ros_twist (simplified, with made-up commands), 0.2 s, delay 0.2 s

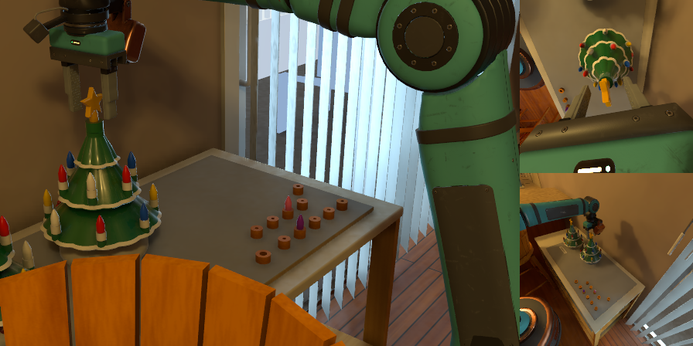R 735 238 264, 0 0 -100, 91 42 0, 60. Camera -260 655 613, 73 -55 -40, -59 -80 2

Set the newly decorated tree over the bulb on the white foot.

twist: {linear: {x: 0.000, y: 0.001, z: 0.128}, angular: {x: 0.00, y: 0.00, z: 0.00}}
gripper: {position: 0.060}
